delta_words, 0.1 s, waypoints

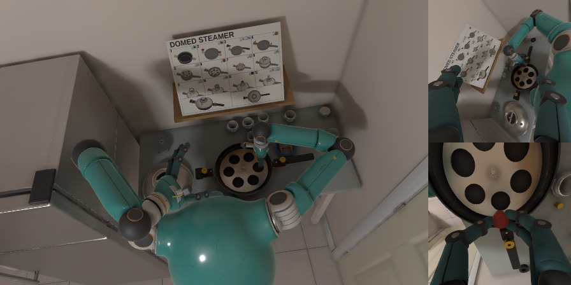R 61 1201 635, 0 100 2, 9 -2 100, 18, tips 0 -18 144, 12 17 146, -12 17 146. L -144 744 369, 47 45 76, 37 68 -64, 126, tips 0 75 145, 12 -74 147, -12 -74 147. Base. Camera 2178, -10 85 52, 99 12 0

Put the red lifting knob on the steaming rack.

R left 66 down 10 ccw 31 tipleft 1 close 14t500536478i500468484m500469484 L near 1 B500500500
